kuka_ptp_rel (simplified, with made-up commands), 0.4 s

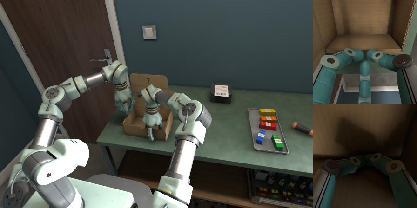R joints 112 11 -115 77 -85 97 -33, 518 -42 837, -16 1 -99, -50 -86 8, 0, tips 0 -7 145, 6 1 146, -9 3 146. L joints 114 17 -103 66 -105 115 -141, 583 114 929, 0 0 -100, -87 -49 0, 8, tips 0 12 146, 9 -5 146, -12 -7 146. Torso joints 174. Base. Camera -129 -316 1580, 74 27 -61, 28 -96 -9

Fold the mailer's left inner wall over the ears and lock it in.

R: GRIP(26.9)
L: PTP_REL {A1 -0.46, A2 0.36, A3 0.25, A4 0.93, A5 -0.19, A6 -0.51, A7 1.11}
L: GRIP(0.0)
L: SET_thumb({thumb_x 0.0, thumb_y -5.0, thumb_z -2.1})
L: SET_index({index_x -6.3, index_y 3.5, index_z -3.7})
L: SET_middle({middle_x 6.3, middle_y 4.1, middle_z -3.2})
